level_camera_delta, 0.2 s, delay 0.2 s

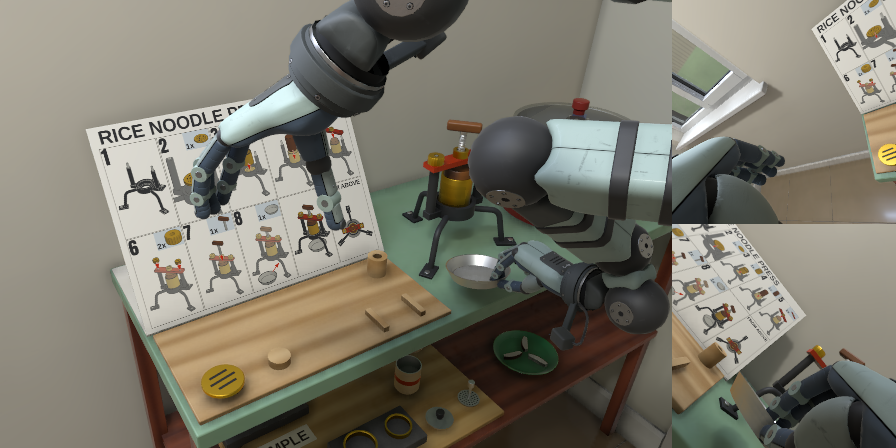R 257 520 708, -37 76 53, -45 -64 62, 0, tips 13 34 103, 20 44 105, 5 44 105, -8 36 47. L -44 227 401, 0 100 0, 95 0 -32, 81, tips 13 10 103, 18 -89 104, 3 -89 105, -11 -90 102. Base. Camera 582, 1 52 86, 100 -2 0

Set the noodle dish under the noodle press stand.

R554522551501514502500t502515494i498491496m499492495r500500500 L500500500500500500500 B500500500
